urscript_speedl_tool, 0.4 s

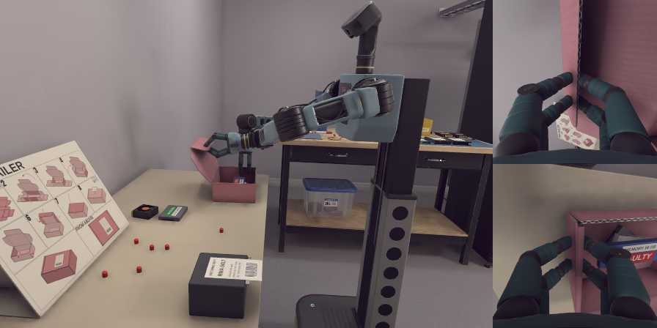R 5 408 1420, -1 98 -21, -2 -21 -98, 3, tips 18 -9 130, 19 10 131, -19 10 131, -19 -10 130. L -143 270 1274, -98 17 2, 17 99 0, 0, tips 19 5 130, 19 -9 129, -19 -9 129, -19 5 129. Base. Camera 464, 1 25 97, 100 -3 0

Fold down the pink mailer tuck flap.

speedl(in_tool([0.000, 0.000, 0.000, 0.00, 0.00, 0.00]), a=5) # right
rq_move(255) # right
set_thumb([0.000, 0.000, 0.000]) # right
set_index([0.000, 0.000, 0.000]) # right
set_middle([0.000, 0.000, 0.000]) # right
set_ring([0.000, 0.000, 0.000]) # right
speedl(in_tool([0.000, 0.012, 0.011, 0.04, 0.00, 0.00]), a=5) # left
rq_move(255) # left
set_thumb([0.000, -0.003, -0.004]) # left
set_index([0.000, 0.000, 0.000]) # left
set_middle([0.000, -0.002, 0.003]) # left
set_ring([0.000, -0.003, -0.003]) # left
set_base([0.000, 0.000, 0.000])
